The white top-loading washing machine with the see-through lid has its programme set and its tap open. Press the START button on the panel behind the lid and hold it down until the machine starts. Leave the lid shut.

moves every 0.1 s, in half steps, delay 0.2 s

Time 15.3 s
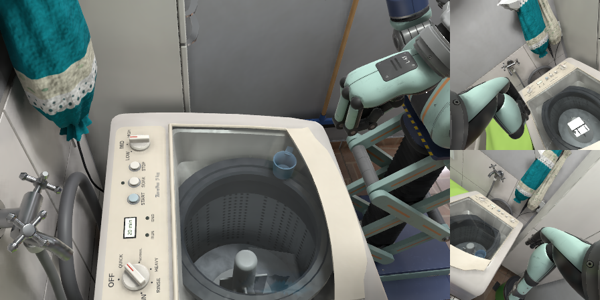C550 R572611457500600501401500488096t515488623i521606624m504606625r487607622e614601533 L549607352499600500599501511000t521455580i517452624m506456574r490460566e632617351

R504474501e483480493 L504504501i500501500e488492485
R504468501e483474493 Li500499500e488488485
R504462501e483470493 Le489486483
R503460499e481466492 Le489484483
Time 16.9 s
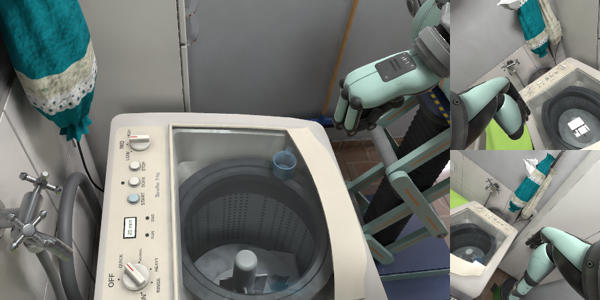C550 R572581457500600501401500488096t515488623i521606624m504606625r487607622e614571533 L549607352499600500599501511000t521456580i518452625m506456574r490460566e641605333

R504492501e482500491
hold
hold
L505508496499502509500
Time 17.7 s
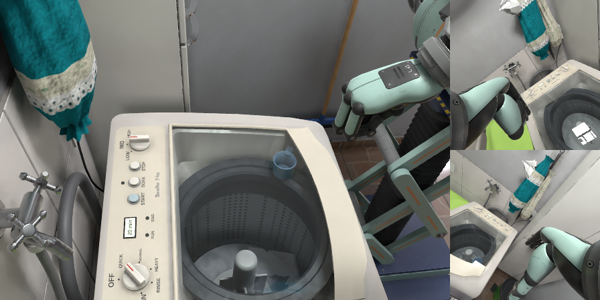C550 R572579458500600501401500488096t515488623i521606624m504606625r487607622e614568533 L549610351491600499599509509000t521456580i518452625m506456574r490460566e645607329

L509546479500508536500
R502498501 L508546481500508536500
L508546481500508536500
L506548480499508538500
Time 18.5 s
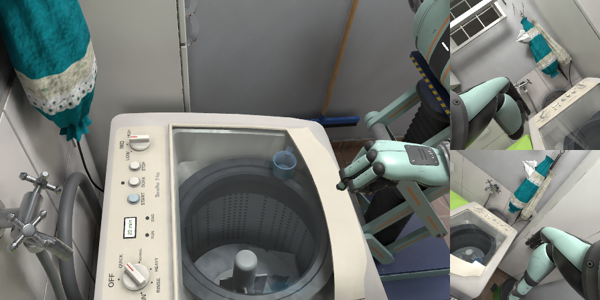C550 R572579457500600501401500488096t515488623i521606624m504606625r487607622e614568533 L549629342441581501581559498000t521456580i518452625m506456574r490460566e667642318

L492548487503506535500
L486540493505504529500
L482532498503500524500
L480526501502500518500
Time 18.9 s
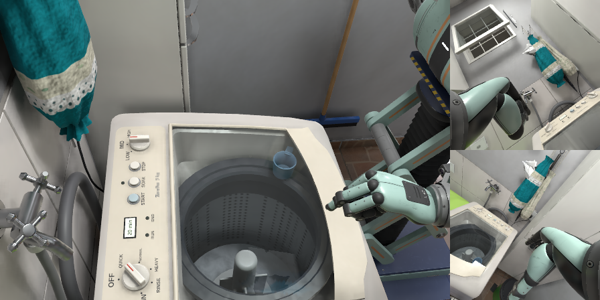C550 R572579457500600501401500488096t515488623i521606624m504606625r487607622e614568533 L546639339423563505563577496000t521456580i518452625m506456574r490460566e677655319

L481522507502500516500
L483514508501500510500
L487506508
L489502509500498500500
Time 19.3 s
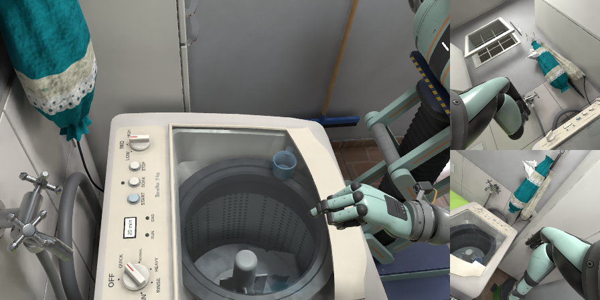C550 R572579457500600501401500488096t515488623i521606624m504606625r487607622e614568533 L540645340415553506553585498000t521456580i518452625m506456574r490460566e676658320

L492500509
L492500509500498500500
L493502507500496500500
L495502504501496498500e465496498
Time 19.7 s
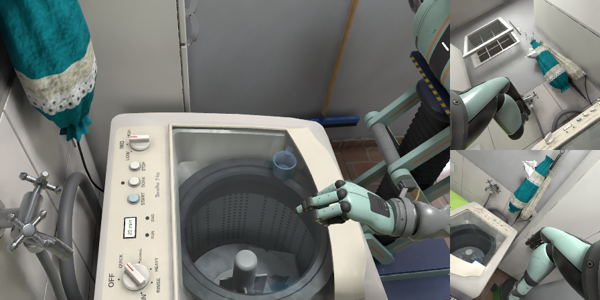C550 R572579457500600501401500488096t515488623i521606624m504606625r487607622e614567533 L535646342415553505553585498000t521456580i518452625m506456574r490460566e670658319

L496506507499498497500e465496498
L489508509501498496500e457496500
L480506516499496494500e442518505
L471502522500496493500e425546512
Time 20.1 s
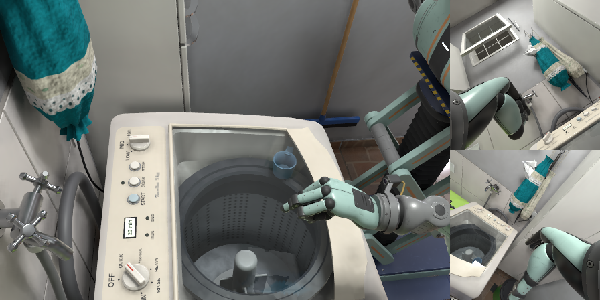C550 R572579457500600501401500488096t515488623i521606624m504606625r487607622e614567533 L530648344416554503554584499000t521456580i518452625m506456574r490460566e665656319

L465506527500496493500e416564519
L463504526500496493500e412560523
L447506532501494488500e391556534
L425508541501492481500e361550550
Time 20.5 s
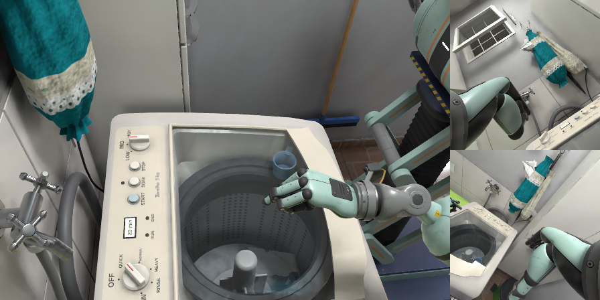C550 R572579457500600501401500488096t515488623i521606624m504606625r487607622e614567533 L522648349419559500559581501000t521456580i518452625m506456574r490460566e655660320

L408510552500492478500e348538562
L404512554500490478500e350522574
L404518551501490481500e363510580
L404520547501492484500
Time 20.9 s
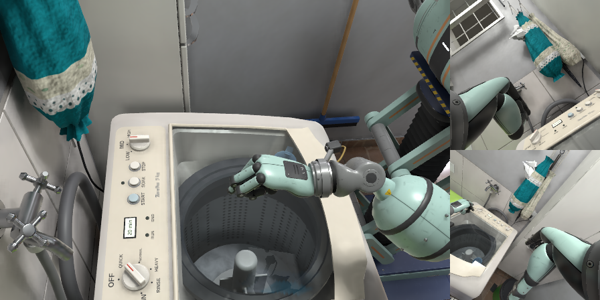C550 R572579457500600501401500488096t515488623i521606624m504606625r487607622e614567533 L506651357428569496569572504000t521456580i518452625m506456574r490460566e632668327

L409528540501492484500
L411534537502494487500
L410542534501494491500
L412552531500496493500
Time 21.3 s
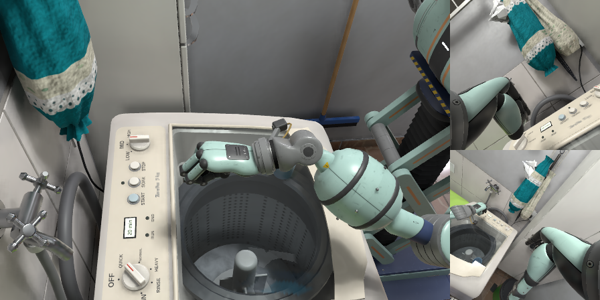C550 R572579457500600501401500488096t515488623i521606624m504606625r487607622e614567533 L485657366438578493578562509000t521456580i518452625m506456574r490460566e609668341

L423556526501496496500
L436554520501496498500
L455548513501498498500
L470536509
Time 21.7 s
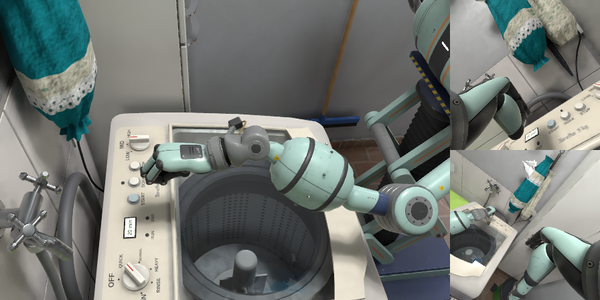C550 R571579457500600501401500488096t515488623i521606624m504606625r487607622e614567533 L466668372443582492581558511000t521456580i518452625m506456574r490460566e594667357

L482526505
L491520503
L499510502
hold
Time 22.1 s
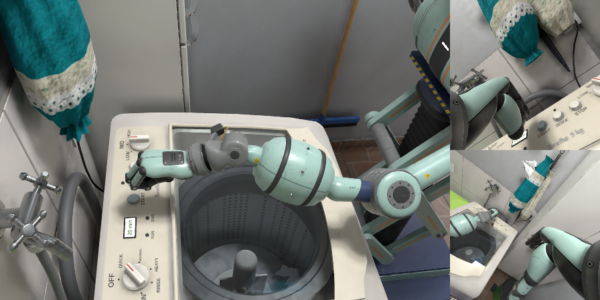C550 R572579457500600501401500488096t515488623i521606624m504606625r487607622e614567533 L459675374444582492581557511000t521456580i518452625m506456574r490460566e589666366

hold
hold
hold
hold
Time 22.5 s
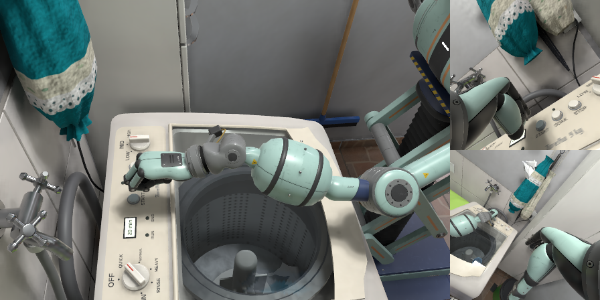C550 R572579457500600501401500488096t515488623i521606624m504606625r487607622e614567533 L459676374443582492581557512000t521456580i518452625m506456574r490460566e588666367

L507498500
hold
hold
hold
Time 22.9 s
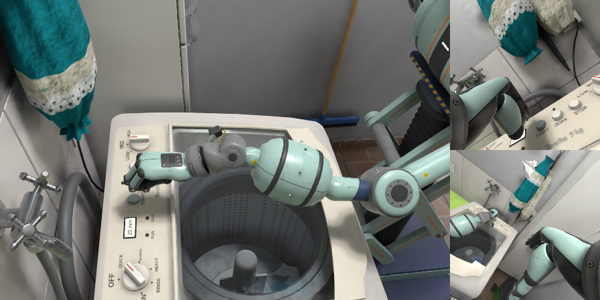C550 R572579457500600501401500488096t515488623i521606624m504606625r487607622e614567533 L459676374443582492581557512000t521456580i518452625m506456574r490460566e588666367

L501514506
L496530507
L496538507
L498534506
L504526505
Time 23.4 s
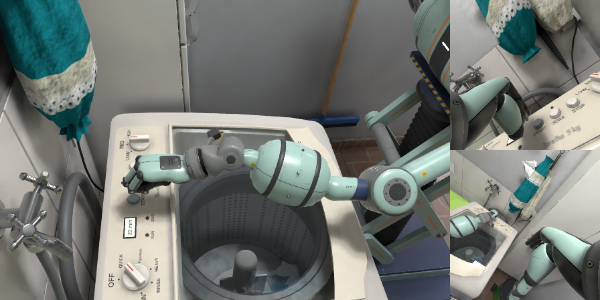C550 R572579457500600501401500488096t515488623i521606624m504606625r487607622e614567533 L457679374443582492581557512000t521456580i518452625m506456574r490460566e588667369

L508518503
L511512502
L511510502
L508508503i499500500
